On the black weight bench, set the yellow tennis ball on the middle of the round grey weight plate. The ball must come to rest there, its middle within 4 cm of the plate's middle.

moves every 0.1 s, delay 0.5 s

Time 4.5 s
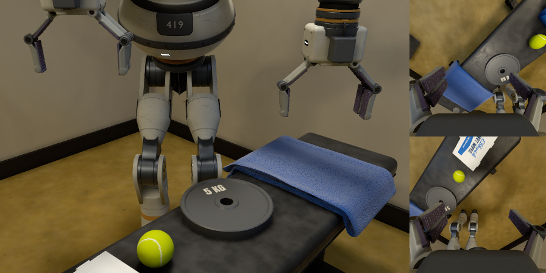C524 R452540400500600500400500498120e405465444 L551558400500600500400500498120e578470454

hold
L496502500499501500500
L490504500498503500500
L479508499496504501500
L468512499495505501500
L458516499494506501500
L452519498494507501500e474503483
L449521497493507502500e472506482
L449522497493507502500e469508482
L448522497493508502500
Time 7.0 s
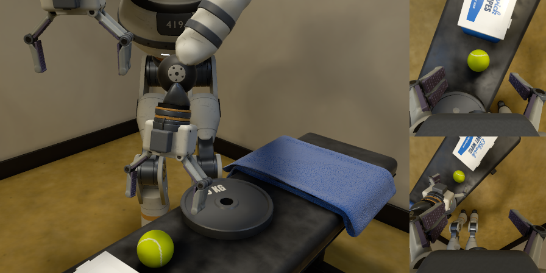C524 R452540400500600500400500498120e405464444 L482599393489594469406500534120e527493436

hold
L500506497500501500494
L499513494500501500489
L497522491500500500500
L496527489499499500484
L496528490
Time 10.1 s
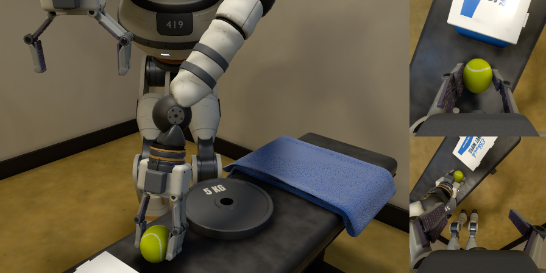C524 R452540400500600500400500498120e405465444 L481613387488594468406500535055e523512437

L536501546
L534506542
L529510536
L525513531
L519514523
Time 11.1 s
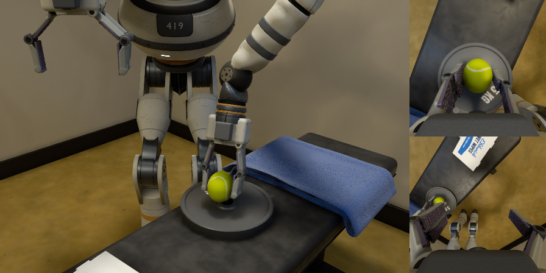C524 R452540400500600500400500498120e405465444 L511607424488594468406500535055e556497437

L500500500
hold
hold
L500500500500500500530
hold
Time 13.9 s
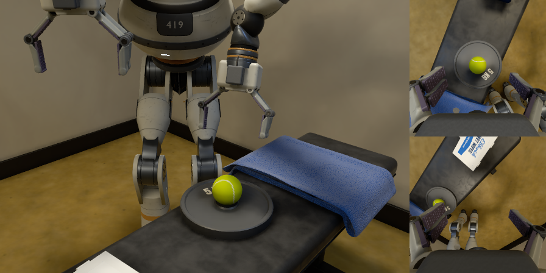C524 R452540400500600500400500498120e405465444 L516580431488594468406500535120e564472445

hold
hold
hold
hold
hold
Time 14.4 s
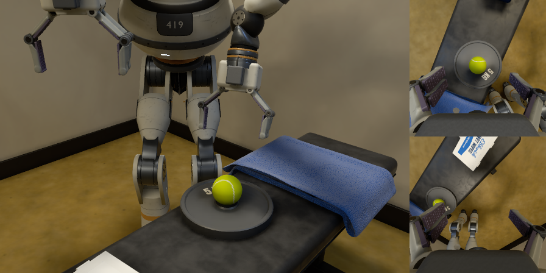C524 R452540400500600500400500498120e405465444 L516580431488594468406500535120e564472445

hold
hold
hold
hold
hold
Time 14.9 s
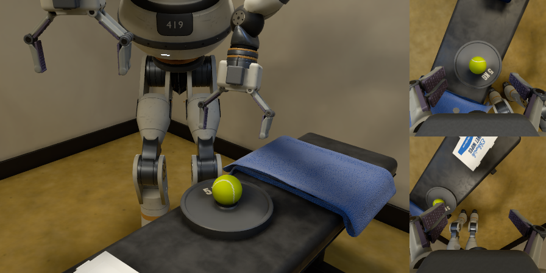C524 R452540400500600500400500498120e405465444 L516580431488594468406500535120e564472445

done
